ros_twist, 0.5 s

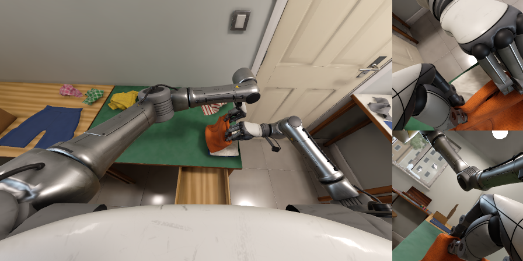R 447 -158 952, 2 74 -67, 2 67 74, 0, tips 17 41 135, 26 55 136, 5 58 137, -11 52 131. L 560 -167 950, 2 54 -84, 2 84 54, 0, tips 17 -41 135, 25 -56 136, 5 -55 135, -11 -52 131. Base. Head 0 56. Camera 126 -3 1499, 56 0 -83, 0 -100 0

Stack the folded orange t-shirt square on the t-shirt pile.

right_twist: {linear: {x: -0.005, y: -0.041, z: -0.036}, angular: {x: 0.00, y: 0.00, z: 0.00}}
right_gripper: {position: 0.000}
right_thumb: {thumb_x: 0.000, thumb_y: 0.000, thumb_z: 0.000}
right_index: {index_x: 0.000, index_y: 0.000, index_z: 0.000}
right_middle: {middle_x: 0.000, middle_y: 0.000, middle_z: 0.000}
right_ring: {ring_x: 0.000, ring_y: 0.000, ring_z: 0.000}
left_twist: {linear: {x: -0.004, y: -0.045, z: -0.032}, angular: {x: 0.00, y: 0.00, z: 0.00}}
left_gripper: {position: 0.000}
left_thumb: {thumb_x: 0.000, thumb_y: 0.000, thumb_z: 0.000}
left_index: {index_x: 0.000, index_y: 0.000, index_z: 0.000}
left_middle: {middle_x: 0.000, middle_y: 0.000, middle_z: 0.000}
left_ring: {ring_x: 0.000, ring_y: 0.000, ring_z: 0.000}
cmd_vel: {linear: {x: 0.000, y: 0.000}, angular: {z: 0.000}}
head: {pan: 0.00, tilt: 0.00}
